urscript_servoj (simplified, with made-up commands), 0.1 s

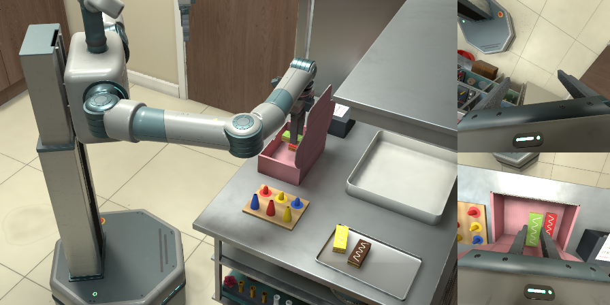R joints 94 30 -84 84 -88 98 -88, 682 -171 942, 0 0 -100, 61 79 0, 34. L joints 17 110 -2 126 115 -91 33, 359 484 1036, 0 0 -100, 0 100 0, 128. Torso joints 613. Base. Camera 254 -1599 2040, 11 78 -62, 99 -13 0
right: servoj([1.6330, 0.5201, -1.4714, 1.4630, -1.5352, 1.7021, -1.5394])
right: rq_move(187)
left: servoj([0.3044, 1.9153, -0.0359, 2.2067, 2.0022, -1.5928, 0.5819])
left: rq_move(0)
set_torso([0.613])
set_base([0.000, 0.000, 0.0000])

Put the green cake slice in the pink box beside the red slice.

right: servoj([1.5965, 0.5297, -1.4842, 1.4783, -1.5619, 1.6685, -1.5373])
right: rq_move(188)
left: servoj([0.3030, 1.9157, -0.0347, 2.2065, 2.0024, -1.5925, 0.5821])
set_base([0.000, 0.000, 0.0002])
